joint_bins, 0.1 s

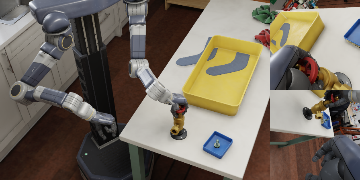R joints 71 57 -85 101 79 -64 -63, 481 -216 176, 33 -6 -94, 19 98 0, 15, tips 15 26 124, 15 68 126, 7 43 74, -10 40 66, -21 39 60. L joints -33 46 17 61 -51 -113 96, 536 128 143, 0 1 -100, 3 -100 -1, 19, tips 16 -32 123, 21 -66 124, 4 -66 124, -13 -65 122, -28 -67 110. Torso joints 676. Base. Camera 1486 -619 1405, -65 36 -67, 54 84 -7

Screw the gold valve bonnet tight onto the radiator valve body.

128 128 128 128 128 128 128 39 128 128 128 128 128 128 128 128 128 128 128 128 128 128 128 129 115 122 148 135 140 97 11 128 130 130 128 126 129 128 128 128 128 128 128 128 128 128 128 128 128 128
